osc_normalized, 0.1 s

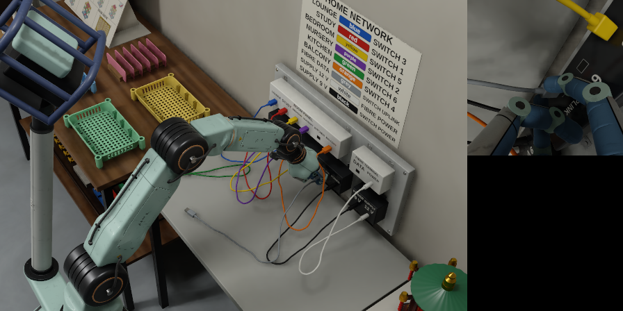R 657 9 112, 49 -6 -87, 87 -4 49, 20, tips 0 28 102, 12 0 143, -13 1 144. Base. Camera -269 -919 1465, 40 59 -70, 83 -56 1

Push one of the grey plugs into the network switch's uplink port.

[0.008, -0.002, 0.004, -0.003, -0.079, 0.000, 0.74, 0.000, 0.000, 0.000, 0.000, 0.000, 0.000, 0.000, 0.000, 0.000, 0.000, 0.000, 0.000]
